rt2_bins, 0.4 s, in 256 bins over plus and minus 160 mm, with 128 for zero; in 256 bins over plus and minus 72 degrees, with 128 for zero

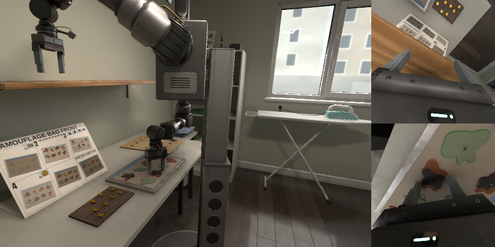R 177 -76 35, 0 0 -100, 83 56 0, 63. L 550 99 540, 0 0 -100, 0 100 0, 110. Base. Camera 14 881 524, 1 -97 -23, -100 -2 2

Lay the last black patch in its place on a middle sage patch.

0 136 102 148 128 128 138 123 128 128 128 128 128 128 0 128 128 128
